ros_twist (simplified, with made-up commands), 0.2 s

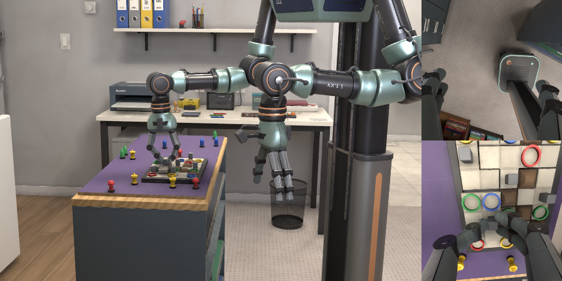R 416 -249 64, -6 3 -100, -93 36 6, 8, tips 0 -13 146, 12 12 147, -12 13 147. L 302 301 128, 0 0 -100, 0 -100 0, 126, tips 0 75 145, 12 -74 147, -12 -74 147. Base. Camera 748 1300 464, -29 -93 -21, -96 30 1

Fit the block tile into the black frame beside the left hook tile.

right_twist: {linear: {x: 0.000, y: -0.002, z: -0.020}, angular: {x: 0.00, y: 0.00, z: 0.00}}
right_gripper: {position: 0.000}
right_thumb: {thumb_x: 0.000, thumb_y: 0.000, thumb_z: 0.000}
right_index: {index_x: 0.000, index_y: 0.000, index_z: 0.000}
right_middle: {middle_x: 0.000, middle_y: 0.000, middle_z: 0.000}
left_twist: {linear: {x: 0.000, y: 0.000, z: 0.000}, angular: {x: 0.00, y: 0.00, z: 0.00}}
left_gripper: {position: 0.126}
left_thumb: {thumb_x: 0.000, thumb_y: 0.000, thumb_z: 0.000}
left_index: {index_x: 0.000, index_y: 0.000, index_z: 0.000}
left_middle: {middle_x: 0.000, middle_y: 0.000, middle_z: 0.000}
cmd_vel: {linear: {x: 0.000, y: 0.000}, angular: {z: 0.00}}
